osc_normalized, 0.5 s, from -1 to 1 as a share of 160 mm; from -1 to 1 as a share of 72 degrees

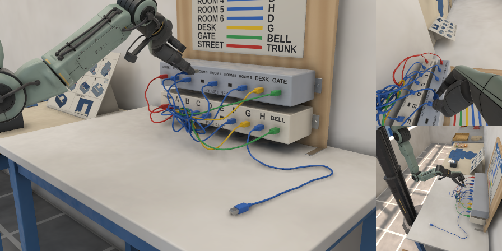R 570 -262 221, 54 -55 -64, 71 71 0, 1, tips 20 43 148, 21 71 150, 9 54 76, -13 52 68. Base. Camera -422 -690 366, 88 38 -27, 39 -92 -2

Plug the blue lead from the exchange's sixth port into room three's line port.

[0.347, 0.103, -0.197, -0.013, 0.007, 0.204, 1.00, 0.000, 0.000, 0.000, 0.000, 0.000, 0.000, 0.000, 0.000, 0.000, 0.000, 0.000, 0.000, 0.000, 0.000, 0.000]
